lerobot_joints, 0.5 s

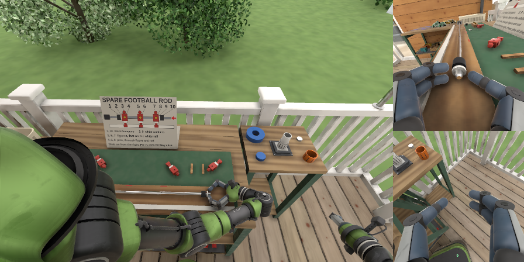R joints 28 -11 132 47 -85 75, 499 -331 184, 67 -22 -71, -30 -95 0, 39, tips 0 -29 146, 12 28 147, -12 28 147. L joints -36 20 55 -66 -108 -159, 424 154 48, -48 85 -20, 87 44 -21, 31, tips 0 25 130, 12 -24 131, -12 -24 131. Torso joints 630. Base. Head 29 47. Camera 101 37 837, 60 33 -73, 48 -88 0
{"right_j1.pos": 27.6, "right_j2.pos": -11.0, "right_j3.pos": 132.2, "right_j4.pos": 46.7, "right_j5.pos": -85.4, "right_j6.pos": 74.8, "right_grip.pos": 31, "right_thumb_x.pos": 0.0, "right_thumb_y.pos": -28.9, "right_thumb_z.pos": 145.6, "right_index_x.pos": 11.5, "right_index_y.pos": 27.7, "right_index_z.pos": 146.7, "right_middle_x.pos": -11.5, "right_middle_y.pos": 27.7, "right_middle_z.pos": 146.7, "left_j1.pos": -36.5, "left_j2.pos": 20.1, "left_j3.pos": 54.7, "left_j4.pos": -66.0, "left_j5.pos": -108.2, "left_j6.pos": -159.1, "left_grip.pos": 25, "left_thumb_x.pos": 0.0, "left_thumb_y.pos": 24.7, "left_thumb_z.pos": 129.6, "left_index_x.pos": 11.5, "left_index_y.pos": -23.8, "left_index_z.pos": 130.8, "left_middle_x.pos": -11.5, "left_middle_y.pos": -24.0, "left_middle_z.pos": 131.2, "t1.pos": 629.7, "forward.pos": 0.0, "left.pos": 0.0, "turn_left.pos": 0.0, "pan.pos": 28.5, "tilt.pos": 46.9}

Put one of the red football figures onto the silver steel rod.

{"right_j1.pos": 27.6, "right_j2.pos": -11.0, "right_j3.pos": 132.2, "right_j4.pos": 46.7, "right_j5.pos": -85.4, "right_j6.pos": 74.8, "right_grip.pos": 32, "right_thumb_x.pos": 0.0, "right_thumb_y.pos": -29.3, "right_thumb_z.pos": 145.0, "right_index_x.pos": 11.5, "right_index_y.pos": 27.4, "right_index_z.pos": 146.5, "right_middle_x.pos": -11.5, "right_middle_y.pos": 27.4, "right_middle_z.pos": 146.5, "left_j1.pos": -36.9, "left_j2.pos": 21.5, "left_j3.pos": 55.9, "left_j4.pos": -65.3, "left_j5.pos": -109.0, "left_j6.pos": -158.9, "left_grip.pos": 25, "left_thumb_x.pos": 0.0, "left_thumb_y.pos": 24.2, "left_thumb_z.pos": 129.0, "left_index_x.pos": 11.5, "left_index_y.pos": -24.0, "left_index_z.pos": 130.7, "left_middle_x.pos": -11.5, "left_middle_y.pos": -24.1, "left_middle_z.pos": 131.1, "t1.pos": 629.7, "forward.pos": 0.1, "left.pos": 0.0, "turn_left.pos": 0.0, "pan.pos": 28.5, "tilt.pos": 46.9}
